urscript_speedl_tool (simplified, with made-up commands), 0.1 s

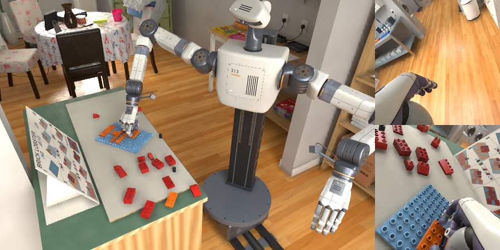R -272 856 1129, 2 100 0, -25 1 -97, 21, tips 16 22 106, 17 72 107, 7 43 74, -10 40 66, -21 39 60. L 416 760 569, 0 100 0, 58 0 82, 96, tips 15 12 123, 21 -106 124, 4 -106 125, -13 -107 122, -28 -104 102. Base. Camera 888, 0 58 81, 100 1 0

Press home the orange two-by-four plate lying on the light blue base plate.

right: speedl(in_tool([0.000, 0.000, 0.000, 0.05, -0.01, 0.45]), a=5)
right: rq_move(200)
right: set_thumb([0.000, 0.000, 0.000])
right: set_index([0.000, 0.000, 0.000])
right: set_middle([0.000, 0.000, 0.000])
right: set_ring([0.000, 0.000, 0.000])
right: set_little([0.000, 0.000, 0.000])
left: speedl(in_tool([0.000, 0.000, 0.000, 0.00, 0.00, 0.00]), a=5)
left: rq_move(0)
left: set_thumb([0.000, 0.000, 0.000])
left: set_index([0.000, 0.000, 0.000])
left: set_middle([0.000, 0.000, 0.000])
left: set_ring([0.000, 0.000, 0.000])
left: set_little([0.000, 0.000, 0.000])
set_base([0.000, 0.000, 0.00])
